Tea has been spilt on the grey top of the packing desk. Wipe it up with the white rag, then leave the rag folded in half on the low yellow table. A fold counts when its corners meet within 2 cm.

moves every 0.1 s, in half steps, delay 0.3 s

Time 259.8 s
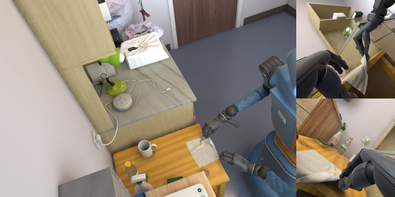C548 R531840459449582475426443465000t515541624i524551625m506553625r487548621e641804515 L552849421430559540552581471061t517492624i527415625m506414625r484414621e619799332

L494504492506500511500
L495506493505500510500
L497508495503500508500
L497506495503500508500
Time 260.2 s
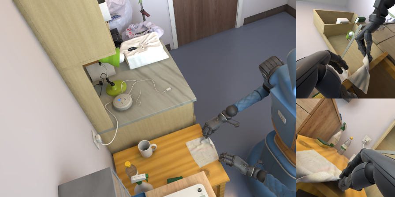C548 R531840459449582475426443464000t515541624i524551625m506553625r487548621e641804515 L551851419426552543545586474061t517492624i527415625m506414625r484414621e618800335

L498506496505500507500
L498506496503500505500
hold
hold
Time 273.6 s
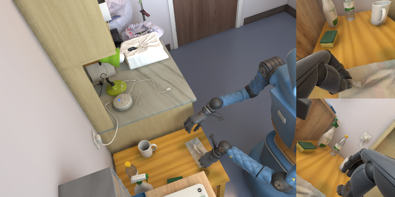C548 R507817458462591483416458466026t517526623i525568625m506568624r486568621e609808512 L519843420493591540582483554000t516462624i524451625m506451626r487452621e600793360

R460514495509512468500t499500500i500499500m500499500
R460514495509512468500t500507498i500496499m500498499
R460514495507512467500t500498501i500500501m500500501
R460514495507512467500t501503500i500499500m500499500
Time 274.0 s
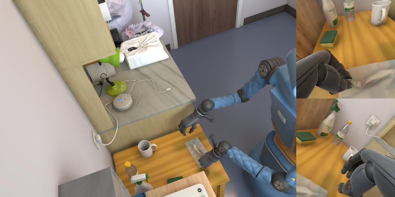C548 R498822457484598491406482473018t517531623i525565624m506565624r486565621e592806504 L519843420493591540582483554000t516462624i524451625m506451626r487452621e600793360

R460514495509512468500t501508498i500496499m500498499
R460514495508512470500t500498501i500501500m500501500
R461514496508512470500m500501501
R461514496508512470500i500503501
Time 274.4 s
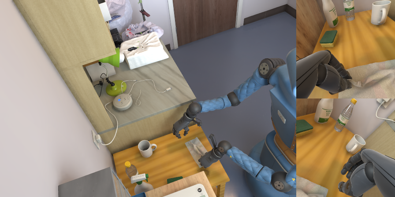C548 R490826456509600498402509481014t517533623i525563624m506564624r486565621e576799495 L519843420493591540582483554000t516462624i524451625m506451626r487452621e600793360

R466512497507512474500
R477508496506508481500
R489504498503504490500
R496500499501502496500
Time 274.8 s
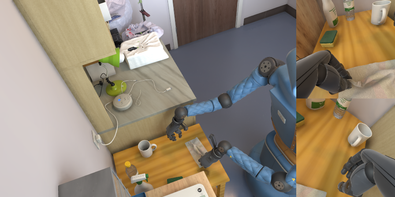C548 R482830455532595501406532491019t517529624i525565625m506565625r486565621e561788485 L519843420493591540582483554000t516462624i524451625m506451626r487452621e601793360

hold
R503496500
hold
hold
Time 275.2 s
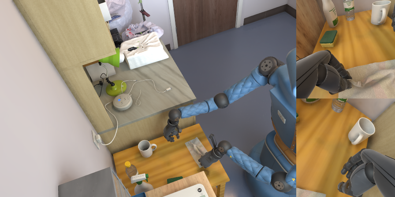C548 R480831455538593502408538494020t517529624i525565625m506565625r486565621e557784483 L519843420493591540582483554000t516462624i524451625m506451626r487452621e601793360

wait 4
L498498496497498497500
R502496501 L492498491495498493500e478480505
L491496489494500492500e473474501
R503496500 L492496488495500493500e477478502
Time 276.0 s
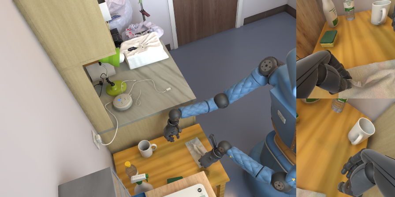C548 R480830455537593502408537494020t517529624i525565625m506565625r486565621e558784483 L519843420493592539582483555000t516462624i524451625m506451626r487452621e600793360

Le487488502
L500496497498500499500
hold
hold
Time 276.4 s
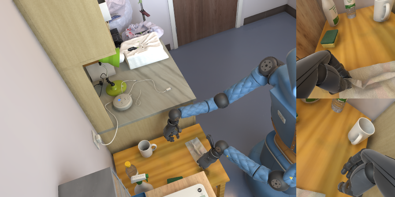C548 R480830455537593502408537494020t517529624i525565625m506565625r486565621e558784483 L517844418497593536581481556000t516462624i524451625m506451626r487452621e596789360

hold
L503498500495500503500t504476490
L501500498490500505500t503483493i499507497m500502497r500496500e490490505
L500500497486502507500t502497497i501494500m500492499r499492500e483480501
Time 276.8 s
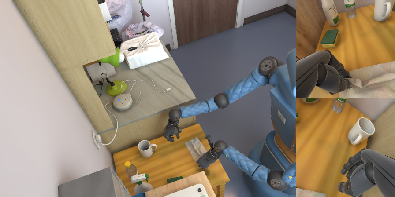C548 R480831455537593502408537494020t517529624i525565625m506565625r486565621e558784483 L517843418498594535581481556000t516462624i524451625m506451626r487452621e596789360

L494498495482504508500t501507499i501486500m500486499r498482502e477476502
L488498492482506508500t501510500m500486500r499487500e475474508
L482496490481506507500i501488500e477470512
L479494487481506510500i500495500e479470516
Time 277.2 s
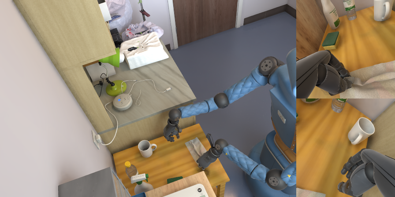C548 R480831455537593502407537494020t517529624i525565625m506565625r486565621e558784483 L516844417494597525582491556000t516461622i524446625m506445624r487444621e593785360

L479496487482506511500t500501500i500499500m500499500e484480518
L476498485484506510500e490488518
L478496486486506507500
L478494486490508505500
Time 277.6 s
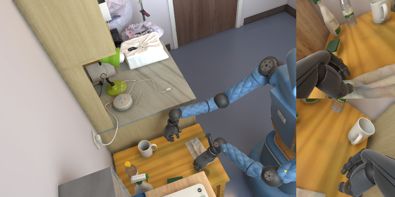C548 R480830456537593502407537494020t517529624i525565625m506565625r486565621e558784483 L511844414487599512585505553019t517471623i525435625m506435625r486436621e588780362

L479490485492510503500
L482478482494510500500
L486464480496512499500
L498452477497516497500
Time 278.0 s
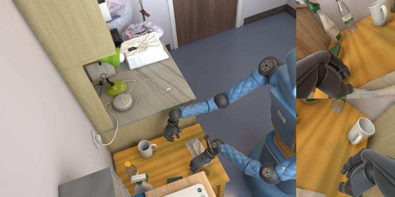C548 R480831455537593502408537494020t517529624i525565625m506565625r486565621e558784483 L505844411484599504588512546018t517471623i525436625m506435624r486436621e587778364

L512448474495520496500
L523444467492524493500
L532446466492526493500
L528456474494520495500
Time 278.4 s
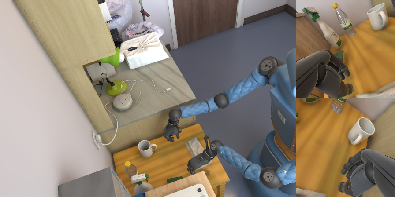C548 R480831455537593502408538494020t517529624i525565625m506565625r486565621e558784483 L504835406486599502593512535018t517471623i525436625m506435624r486436621e585774354

L520470483495514496500
L511482491
hold
hold
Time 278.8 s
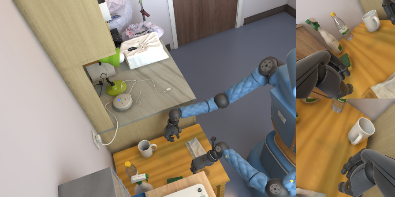C548 R480831455537593502408538494020t517529624i525565625m506565625r486565621e558784483 L510825400490599499598510519018t517471623i525436625m506435624r486436621e586770342

hold
R518500500502504510500t500495500i500504500m500504500r500505500
R536506502501506520500t500494500i500505500m500505500
R551512502501508527500
R557514501501512530500
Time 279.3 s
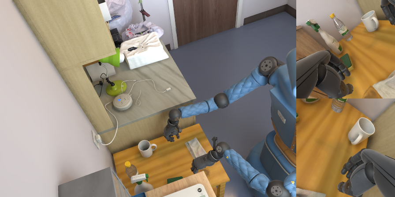C548 R480830455536593502407536494020t517529624i525565625m506565625r486565621e560787484 L510825399491600499598510519018t517471623i525436625m506435624r486436621e586770341

R561516500501512533500
R560516501501510530500
R551516499500508524500
R538516499500506518500
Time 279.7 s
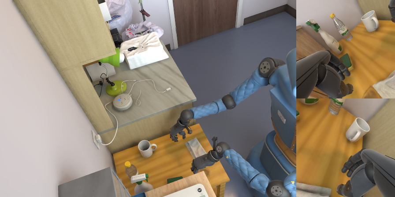C548 R491834456516599501401516502030t517523624i526570625m506570625r485570621e578801491 L510825399491600499598510519018t517471623i525436625m506435624r486436621e586770341

R530520499
R521522500500502503500
R511512499
hold
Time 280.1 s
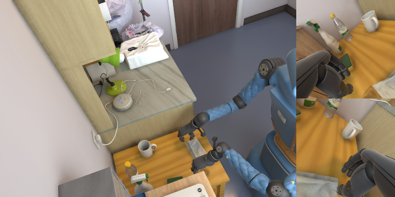C548 R500838456499600500400499507030t517523624i526570625m506570625r485570621e591808495 L510825399491600499598510519018t517471623i525436625m506435624r486436621e586770341

hold
R504506501500500503500
R506514502
R509514502500498503500
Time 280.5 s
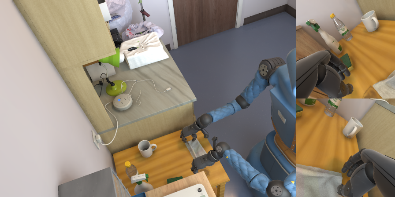C548 R502841456498600500400498508030t517523624i526570625m506570625r485570621e593808495 L510825399491600499598510519018t517471623i525436625m506435624r486436621e586770341

R511508502
R513506500
R511506502
R507502501
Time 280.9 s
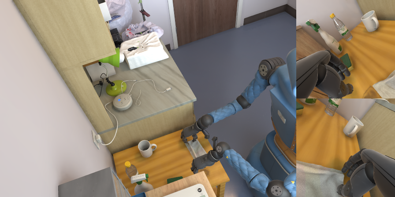C548 R503844456496600500400496507030t517523624i526570625m506570625r485570621e596809496 L510825399491600499598510519018t517471623i525436625m506435624r486436621e586770341

R504498501
hold
hold
hold
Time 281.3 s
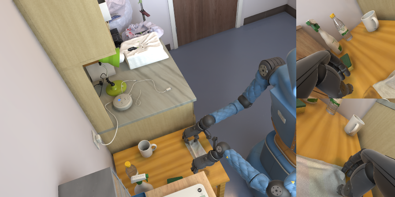C548 R505845456496600500400496507030t517523624i526570625m506570625r485570621e598809496 L510825399491600499598510519018t517471623i525436625m506435624r486436621e586770341

R501498498
R501500498
R501502498
R500502500
R502502501
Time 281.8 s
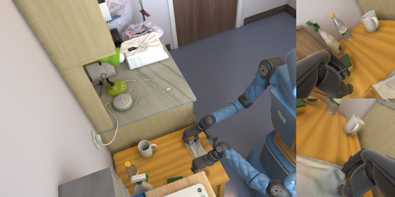C548 R505846456496600500400496507030t517523624i526570625m506570625r485570621e598809496 L510825399490600499598510519018t517471623i525436625m506435624r486436621e586770341

R502504501
Rt500501500
R503504500
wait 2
Rt501502499
R502502501500500497500
R502502501500500494500
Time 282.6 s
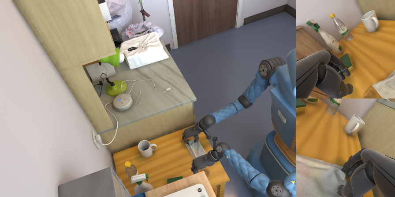C548 R505846456496600500400496507031t516523624i526570625m506570625r485570621e597809496 L510825399490600499598510519018t517471623i525436625m506435624r486436621e586770341

R500502500501500496500t501501500
hold
hold
Rt501497500i500504500m500503499r500503500
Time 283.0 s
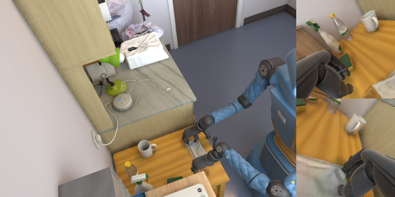C548 R505846456499600500400499507029t517524623i526570624m506570625r485570621e596809496 L510825399491600499598510519018t517471623i525436625m506435624r486436621e586770341

R502502501t501491500i501510500m500508499r499508500
R499502502t501489501i501511501
R496500502t500489501i501509500m500505500
R496502502t500491501i501506500
R497502500t499493500i500502500
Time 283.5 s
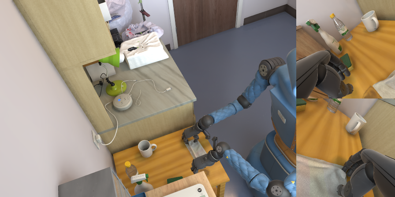C548 R504846456499600500400499507038t518521623i526575624m506575624r485575621e596809495 L510825399490600499598510519018t517471623i525436625m506435624r486436621e586770341

R499502502i500498500
Rt499497500i500496500
hold
R503502500t500506500i500498500m500499500r500496500
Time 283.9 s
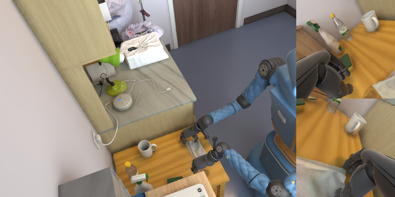C548 R503846456500600500400500507051t518513624i527582625m506578624r485578621e595809495 L510825399490600499598510519018t517471623i525436625m506435624r486436621e586770341

Rt500516498i500494499m500496499
Rt501523497i499491499m500494499
Rt501519497r500497500
Rt501508499m500495500r500495500
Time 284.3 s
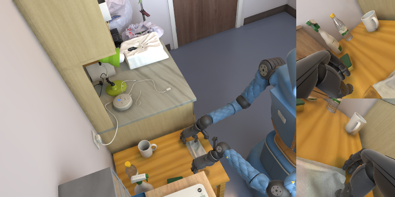C548 R503846456500600500400500507049t517513624i526578625m506577624r485576621e594809495 L510825399490600499598510519018t517471623i525436625m506435624r486436621e586770341

Rt500500501i500498500m500496501r501493500
Rt499496501r501494500
Rm500498500r500495500
R502498501t499496501m500498500r500496500
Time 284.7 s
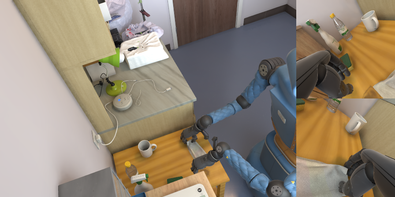C548 R503847456500600500400500507022t518532621i526570624m506571623r485571621e595809495 L510825399491600499598510519018t517471623i525436625m506435624r486436621e586770341

R502484501t499496501
R500468500t500496501i500501500
R493460499500500497500t500497501i500501501
R484462500501498493500t500491501i500505501m500507501r499509500
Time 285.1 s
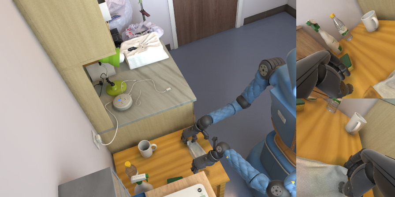C548 R503846456500600500400500507023t517529622i526569624m506568624r486565621e594809495 L510825399490600499598510519018t517471623i525436625m506435624r486436621e586770341

R470470498500496487500t500489501i501508501m500511501r499513500
R476484498499496489500r499513500
Rm500505500
hold
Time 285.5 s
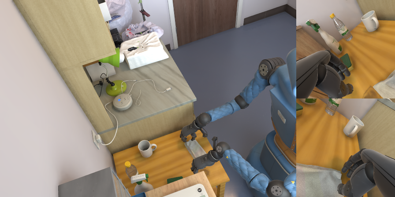C548 R500839456504600501400504506032t517523623i526572625m506571625r486568621e587806494 L510825399490600499598510519018t517471623i525436625m506435624r486436621e586770341

R501496498500500500500
R490494499500498494500
R473488498499496489500
R456480496500494482500
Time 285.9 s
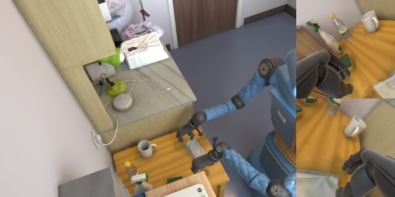C548 R498838456508600500400508505045t517516624i526578625m506578625r485578621e585805493 L510825399490600499598510519018t517471623i525436625m506435624r486436621e586770341

R443474496500492476500
R439474495501490474500
R441474494500490476500
R453478496500492482500
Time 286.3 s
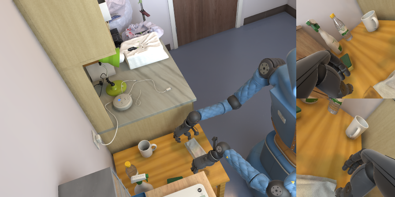C548 R491836455519598500402519501045t517516624i526578625m506578625r485578621e572797489 L510825399490600499598510519018t517471623i525436625m506435624r486436621e586770341

R470484498500496487500
R486490498501498493500
hold
hold
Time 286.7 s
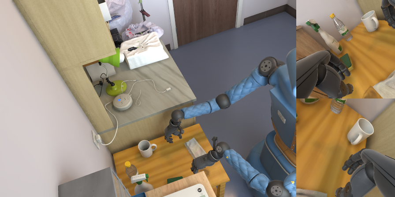C548 R479831455535593502407536494045t517516624i526578625m506578625r485578621e557783482 L510825400490600499598510519018t517471623i525436625m506435624r486436621e586770341

hold
R504498498497494503500t500506500i500495500m500495500r500496500
R505498497498486506500t500507500i499494500m500494500r500495500
R507500495498478506500i499494500
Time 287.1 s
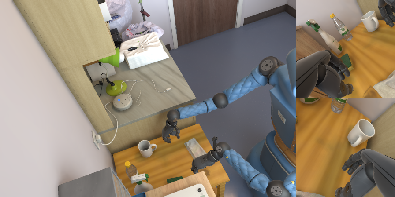C548 R478831455537593503408538494045t517516624i526578625m506578625r485578621e556782481 L510825399490600499598510519018t517471623i525436625m506435624r486436621e586770341

R509502492496470507500i500498499m500499499r500495500
R511502494495468509500t500509498i500494499m500497499
R511502494495468509500t500502500i500497500m500499500
R508502494497468510500t500507498i500494499m500497499
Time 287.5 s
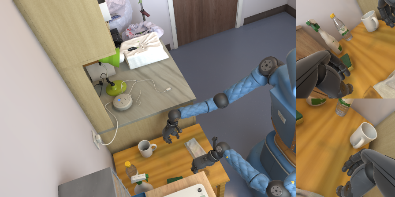C548 R478831454533594505408534481033t517522624i526572625m506572625r485574621e558784483 L510825399490600499598510519018t517471623i525436625m506435624r486436621e586770341

R509502492497468510500t500497500i500502500m500499500
R511502494495466509500t500497500i500502500
R511502494496466507500t500495501m500500501
R509502492496468507500
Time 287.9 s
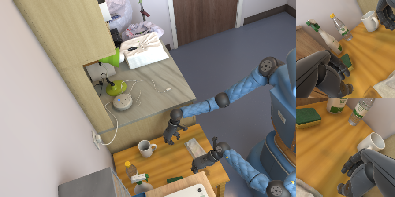C548 R480832452524597510413526457024t517528623i525567624m506570624r485571621e561787487 L510825399491600499598510519018t517471623i525436625m506435624r486436621e586770341

R509502492495468509500
R510502495495468509500
R511504494495468509500
R511504494495468509500
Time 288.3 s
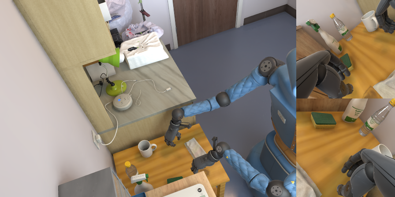C548 R481834451515598512426519436030t517523623i526570624m506570625r485571621e562789489 L510825399491600499598510519018t517471623i525436625m506435624r486436621e586770341

R510502495495468509500
R510502495497466510500
R511502494497466510500
R508502494495468509500
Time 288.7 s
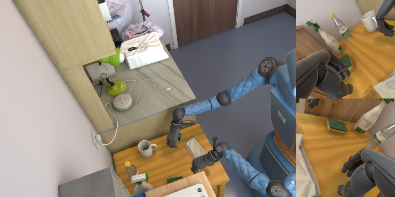C548 R483835450505599511443512418030t517523623i526570624m506570625r485571621e563790492 L510825399491600499598510519018t517471623i525436625m506435624r486436621e586770341

R508502494496468507500
R510502495496468507500
R510502495495468509500
R510502495495468509500
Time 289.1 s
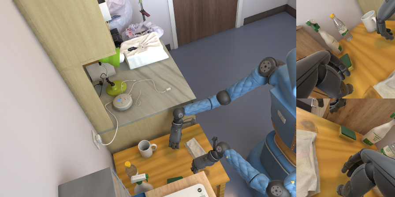C548 R484837448496600508466506406030t517523623i526570624m506570625r485571621e563789493 L510825399490600499598510519018t517471623i525436625m506435624r486436621e586770341

R510502495497466510500
R510502495497466510500
R510504495496468507500
R508502497496472507500
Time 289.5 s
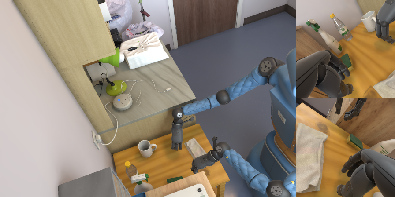C548 R485838447488599502490501400030t517523623i526570624m506570625r485571621e562788493 L510825399490600499598510519018t517471623i525436625m506435624r486436621e586770341

R507500495496478507500
R505498497499486504500
R504498498499492502500
hold
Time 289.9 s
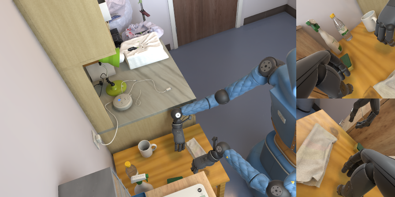C548 R486839446481598496514498401030t517523623i526570624m506570625r485571621e561787493 L510825399491600499598510519018t517471623i525436625m506435624r486436621e586770341

R503496500
hold
hold
R504496501500508500500
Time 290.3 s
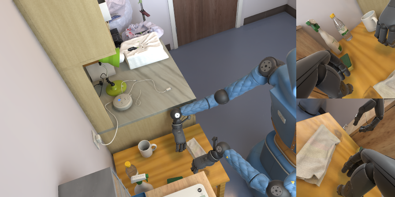C548 R487840446480598494519497402030t517523623i526570624m506570625r485571621e560787492 L510825399491600499598510519018t517471623i525436625m506435624r486436621e586770341

R507494501498516499500
R510494503498526496500
R510494503498532496500
R510494506497534497500
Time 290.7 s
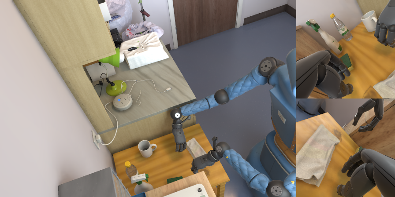C548 R487839446480598494515497401030t517523623i526570624m506570625r485571621e562788493 L510825399491600499598510519018t517471623i525436625m506435624r486436621e586770341

R510494506497536497500
R512494505495536496500
R510494503495534496500
R509494505498534496500
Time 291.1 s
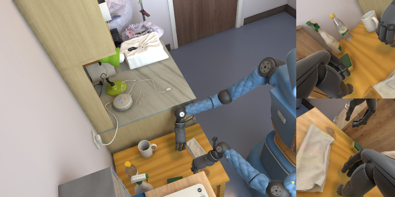C548 R489839447482598497490495401030t517523623i526570624m506570625r485571621e569794497 L510825399491600499598510519018t517471623i525436625m506435624r486436621e586770341

R510494503498536496500
R512494505497536497500
R512494505497536497500
R510494503497534495500
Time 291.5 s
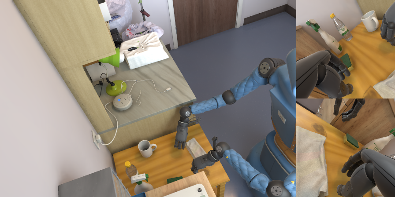C548 R491838448485599499463494407030t517523623i526570624m506570625r485571621e576799499 L510825399491600499598510519018t517471623i525436625m506435624r486436621e586770341

R509494505497534495500
R510494506497536497500
R512494505497536497500
R509492505498536496500
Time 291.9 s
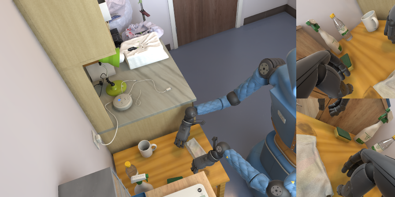C548 R493837449488599500439493421030t517523623i526570624m506570625r485571621e582803497 L510825399491600499598510519018t517471623i525436625m506435624r486436621e586770341

R509494505498534496500
R510494506498534496500e516510482
R512494505497536495500e511506494
R510496503497536497500e507502501
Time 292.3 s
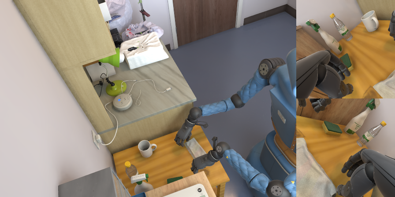C548 R495837451491600501420493441030t517523623i526570624m506570625r485571621e587806494 L510825399491600499598510519018t517471623i525436625m506435624r486436621e586770341

R510498506497534497500e506502500
R510502506498532496500e505504491
R507506504498528496500e504502493
R507514501498518499500e502500501
